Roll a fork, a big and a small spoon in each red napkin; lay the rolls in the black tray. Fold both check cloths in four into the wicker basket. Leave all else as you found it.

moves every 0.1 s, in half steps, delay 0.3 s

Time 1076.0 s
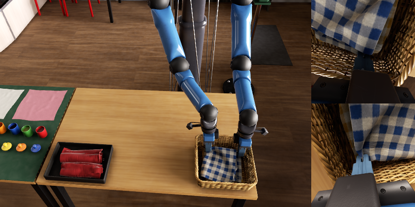C545 R560779445507599486490487401003e528714528 L598779437501599486510513599003e604711524

hold
R499494494498500500500 L499494496498500500500
R500488490496500501500 L498488492496500499500
R498480484492500502500 L499484486492500500500
R498476482490500500500 L498480484490500500500
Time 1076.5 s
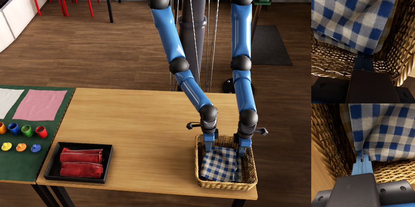C545 R560778445507599485490486401003e528714528 L598779437500599486510514599003e604711524

R499476480488500501500 L500478482488500501500
R499476478488500501500 L498478482488500501500
R499476480488500501500 L498478482488500501500
R497476480488500501500 L499478480488500501500
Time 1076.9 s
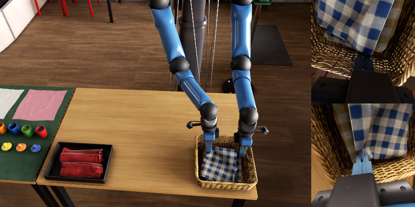C545 R560774441506598479490480403003e528714528 L597775434500598480510520598003e604712525

R499476480488500501500 L499478480488500501500
R499476478488500501500 L498478482488500501500
R499476478488500501500 L498480482488500501500
R499476480488500501500 L500478482488500503500
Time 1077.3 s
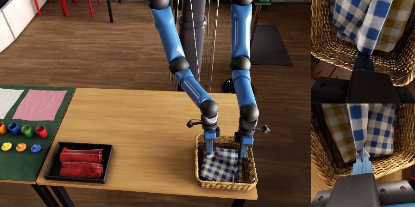C545 R559769436505595469491470405003e528715529 L597770429499595470510530595003e604714526

R499476480488500501500 L500478482490500502500
R499478478490500500500 L500478482490500500500
R498476476490500500500 L497476480488500501500
R496476476488500501500 L497478480488500501500
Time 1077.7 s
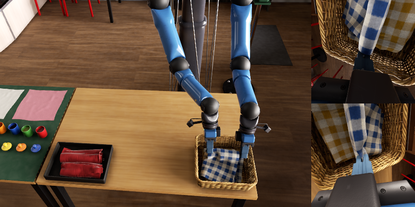C545 R559764431505592462491462408003e528715528 L597766425498593463509537592003e605714527

R497476478488500501500 L499478480488500501500
R499476478488500501500 L499476480488500501500
R499476478490500502500 L499476480490500500500
R499478478490500502500 L497478480490500500500
